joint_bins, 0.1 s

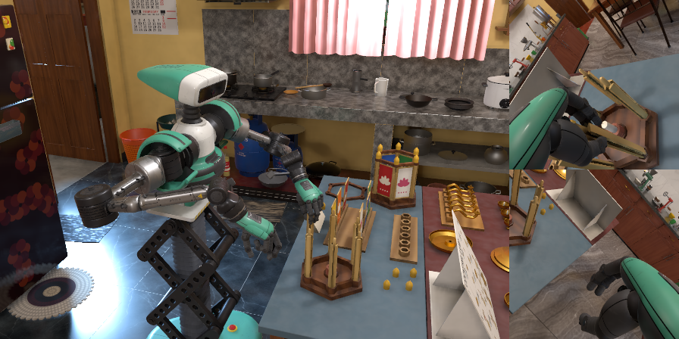R joints 101 104 -88 122 92 -63 3, 397 -400 331, 0 0 -100, 96 26 0, 34, tips 15 22 124, 24 71 125, 6 71 125, -10 40 66, -21 39 60. L joints 55 41 -63 121 43 -65 25, 447 10 221, 14 -3 -99, -69 71 -12, 16, tips 17 -32 124, 21 -65 126, 4 -62 128, -10 -41 66, -22 -39 60. Torso joints 315. Base. Camera 713 -1379 1031, -29 87 -40, 95 31 -2

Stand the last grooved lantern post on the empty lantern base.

128 128 128 128 128 128 128 92 128 128 128 128 128 128 128 128 128 128 128 128 128 128 128 127 128 128 128 126 128 129 4 128 128 128 128 128 128 128 128 128 128 128 128 128 128 128 128 128 128 128
